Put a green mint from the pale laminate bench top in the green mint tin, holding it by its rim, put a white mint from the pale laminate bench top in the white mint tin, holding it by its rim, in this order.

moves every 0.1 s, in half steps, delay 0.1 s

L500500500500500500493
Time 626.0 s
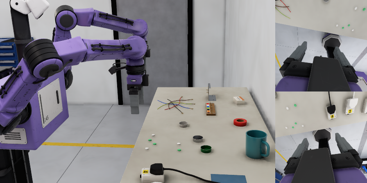C517 R494605536500600500483500401094e430544482 L499599637500600500483500401094e421525613

L505510487499504498500
L515524469497510493490
L528544443494516490500
L541562419493520486493
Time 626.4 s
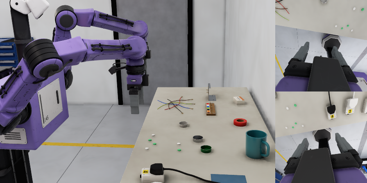C517 R494605536500600500483500401094e430544482 L501601635502600499480499402079e421525612

L549574403493522486500
L553582395491522484492
L554584393491524484500
L554584393491524484493e546522478
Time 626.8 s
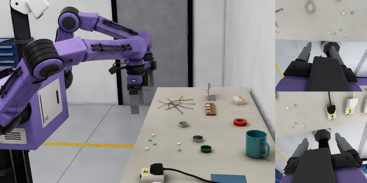C517 R494605536500600500483500401094e430544482 L509613619509599494468498405064e426527610

L554582393491524484500e549526476
L554582391490524483493e553530477
L552584391490524481500
L552584391490524481492
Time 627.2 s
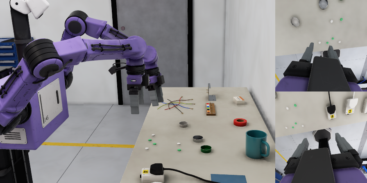C517 R494605536500600500483500401094e430544482 L517627602516598488456496410050e434531607

L552584393492524482500
L554582393491524484493
L554584393491524484500
L554584393490524483493
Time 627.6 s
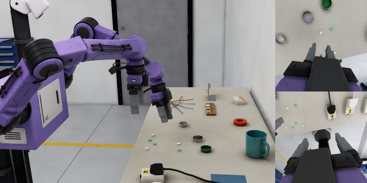C517 R494605536500600500483500401094e430544482 L526640585523596481444497417035e444538603

L550578401490524481500
L543568413490522483500
L532552434493518486500
L521536454494514490500
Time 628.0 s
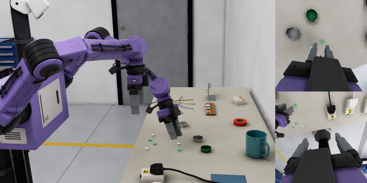C517 R494605536500600500483500401094e430544482 L534653569528592473433499426028e454548601

L515520473497508493500
L508510485
L504504493
L501502496
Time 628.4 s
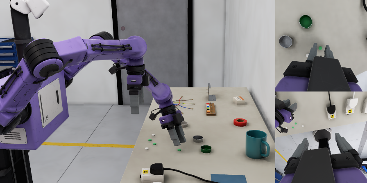C517 R494605536500600500483500401094e430544482 L536657565530591471430500429028e458553601

hold
hold
L500502500
L500514500
L500528500
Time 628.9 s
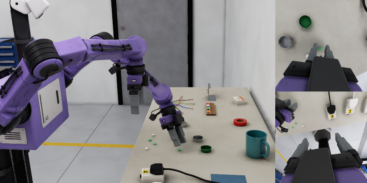C517 R494605536500600500483500401094e430544482 L536657564530591471430500429028e458554601

L500532500
L500530500
L500520500
L500512500
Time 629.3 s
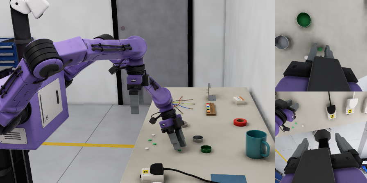C517 R494605536500600500483500401094e430544482 L536661564530591471430500429028e460556601

hold
hold
hold
L500500500500500500483
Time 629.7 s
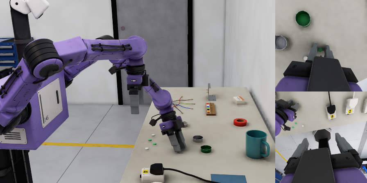C517 R494605536500600500483500401094e430544482 L536663564530591470430500429028e461557601

hold
L500500500
hold
hold
L500500500500500500496
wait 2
L504486501
L511472498
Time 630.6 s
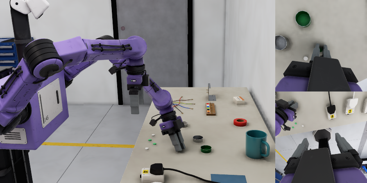C517 R494605536500600500483500401094e430544482 L536663564530591470430500429014e461557601

L531456497e494498490
L555452492e503516486
L587460489e521546488
L606472488e540576495
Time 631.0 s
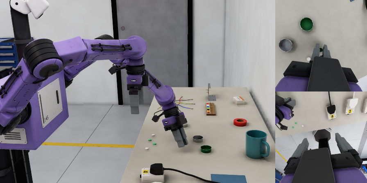C517 R494605536500600500483500401094e430544482 L539658564530591470430500429014e460557600

L609488489e547596501
L597498490e546604505
L571506494
L546506496
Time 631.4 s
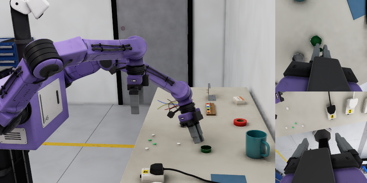C517 R494605536500600500483500401094e430544482 L557654562529591471430500429014e467571600

L525504498
L513502499
L506502499
hold
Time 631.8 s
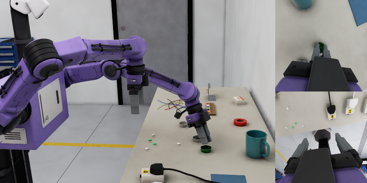C517 R494605536500600500483500401094e430544482 L563655561530591471430500429014e470580600

hold
hold
L500510500
L500518500
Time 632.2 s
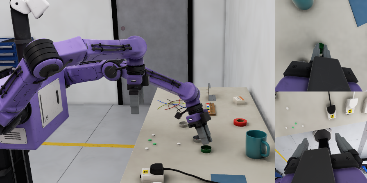C517 R494605536500600500483500401094e430544482 L564655561530591471430500429014e470580601

L500526500
L500524500
L500518500
L500510500498500500510
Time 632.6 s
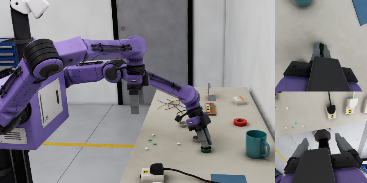C517 R494605536500600500483500401094e430544482 L564659561530591470430500429014e471583601

L500506500500500500504
hold
L498502500500500500500
L500500500
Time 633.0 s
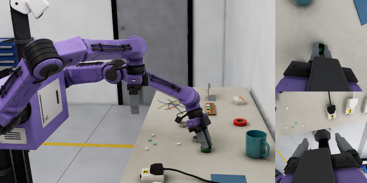C517 R494605536500600500483500401094e430544482 L564660561530591470430500429018e471584601

hold
hold
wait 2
L500484500
L498470501
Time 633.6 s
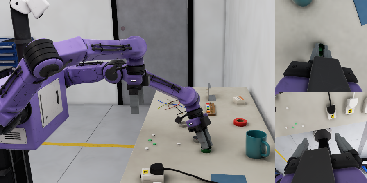C517 R494605536500600500483500401094e430544482 L564660561530591470430500429018e471583601

L483460510
L466462523500502500503
L441472540
L422482554500504500503
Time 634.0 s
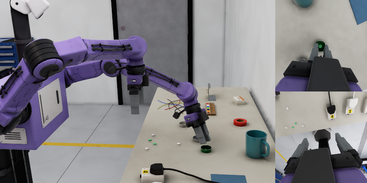C517 R494605536500600500483500401094e430544482 L561654564530590470430500429021e469576601

L410494561
L405506562500504500504e462410532
L413516556501504502500e470432534
L428520547501504502500e478454532
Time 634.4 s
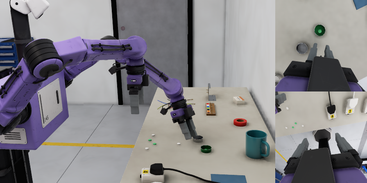C517 R494605536500600500483500401094e430544482 L547654573531590469428500430028e463558606

L449518533
L466516521
L481510512
hold
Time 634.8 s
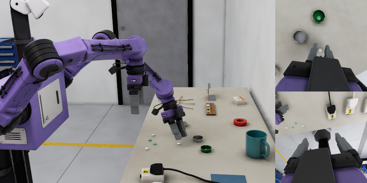C517 R494605536500600500483500401094e430544482 L539656578529590469427500431028e460552610

L495504503
hold
hold
hold
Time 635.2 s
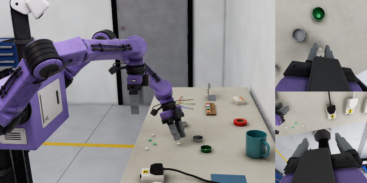C517 R494605536500600500483500401094e430544482 L538657579529591469427500431028e460552611

hold
L500514500
L500528500
L500534500
L502530500
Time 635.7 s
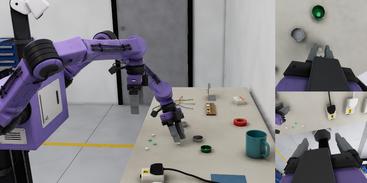C517 R494605536500600500483500401094e430544482 L538660579529591469427500431028e461553611

L500520500
L500512500
hold
hold
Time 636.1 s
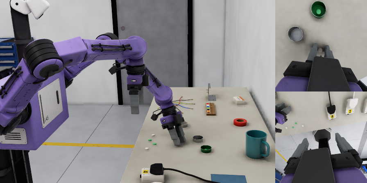C517 R494605536500600500483500401094e430544482 L538663579529591469427500431028e463555611

hold
L500500502500500500483
hold
hold
L500500500
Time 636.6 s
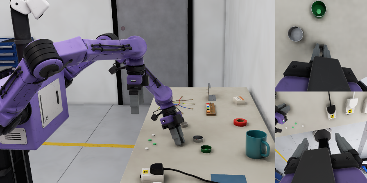C517 R494605536500600500483500401094e430544482 L538663579529591469427500431014e463555611

hold
L500500500500500500496
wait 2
L501488506
L503474515
L509462539
L514458565
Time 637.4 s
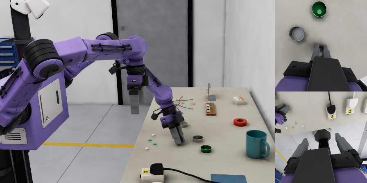C517 R494605536500600500483500401094e430544482 L538662580529591469427500431014e463555612

L521464593
L527470613
L530480626e506500569
L531488630e509506568
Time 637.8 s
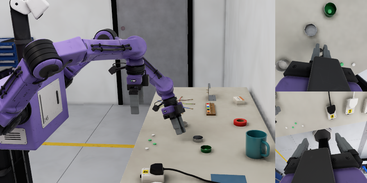C517 R494605536500600500483500401094e430544482 L541656593529591469427500431014e462552620

L529494632e511514568
L529500630e511522568
L526506617e510526562
L522508600e511526552
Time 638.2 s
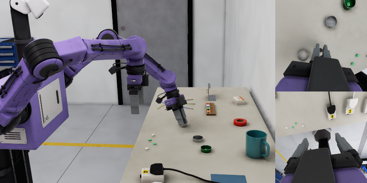C517 R494605536500600500483500401094e430544482 L546654614529591469427500431014e463553632

L516508573e508520537
L510506547
L506502526
L503500513
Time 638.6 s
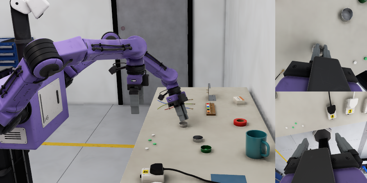C517 R494605536500600500483500401094e430544482 L549655628529591469427500431014e465557639

L503500507
hold
hold
hold
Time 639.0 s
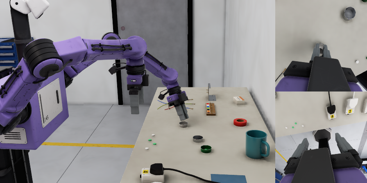C517 R494605536500600500483500401094e430544482 L549655630529591469427500431014e465558640

hold
L500510500
L500518500
L500524500
L500524500
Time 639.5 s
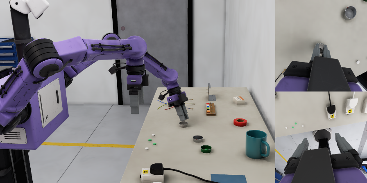C517 R494605536500600500483500401094e430544482 L549657630529591469427500431014e465558640

L500518500
L500512500500500500510
L500506500500500500504
hold
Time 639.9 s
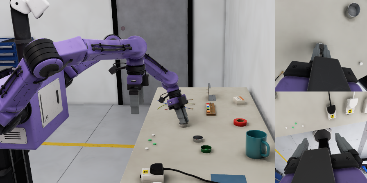C517 R494605536500600500483500401094e430544482 L549660630529591469427500431023e466560640

L498502500
hold
hold
hold
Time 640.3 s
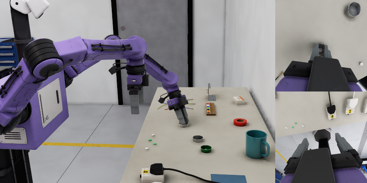C517 R494605536500600500483500401094e430544482 L549660630529591469427500431018e466560640

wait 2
L500484500
L500468500
L495446505
L485430513500500500538
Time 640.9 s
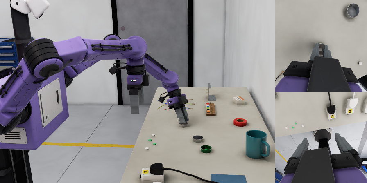C517 R494605536500600500483500401094e430544482 L549658630529591469427500431018e466559640

L473418529
L462412540500500500540
L461422542500500500538
L467436535
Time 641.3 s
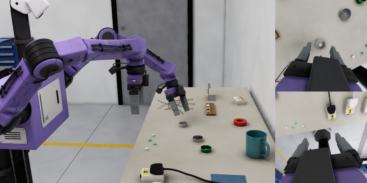C517 R494605536500600500483500401094e430544482 L546646633529591469427500431066e460551642

L479460522
hold
hold
hold
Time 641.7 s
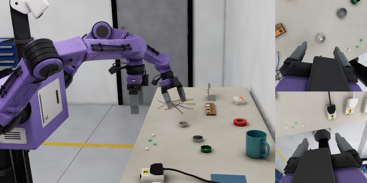C517 R494605536500600500483500401094e430544482 L542638638530590469428500431094e454545644

hold
hold
hold
hold
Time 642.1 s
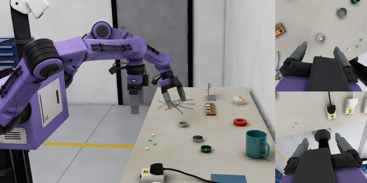C517 R494605536500600500483500401094e430544482 L542638638529591469427500431094e454545644

hold
hold
hold
hold
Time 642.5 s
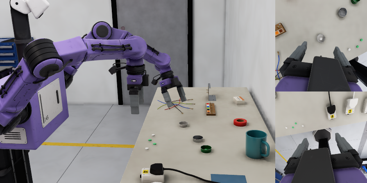C517 R494605536500600500483500401094e430544482 L542638638529591469427500431094e454545644

done
